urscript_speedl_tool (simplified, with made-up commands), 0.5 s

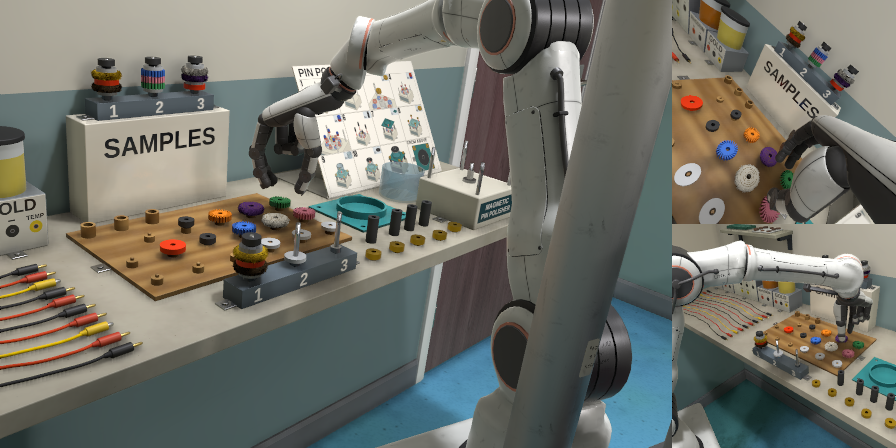R -57 384 1188, 1 100 -1, -90 1 44, 45, tips 21 34 177, 34 99 178, 9 100 178, -14 57 94, -30 55 85. Base. Camera 463, 4 36 93, 100 -10 0

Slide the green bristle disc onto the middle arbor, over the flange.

speedl(in_tool([-0.087, 0.057, 0.037, 0.00, -0.01, -0.55]), a=5)
rq_move(171)
set_thumb([0.000, 0.000, 0.000])
set_index([0.000, 0.000, 0.000])
set_middle([0.000, 0.000, 0.000])
set_ring([0.000, 0.000, 0.000])
set_little([0.000, 0.000, 0.000])
set_base([0.000, 0.000, 0.000])
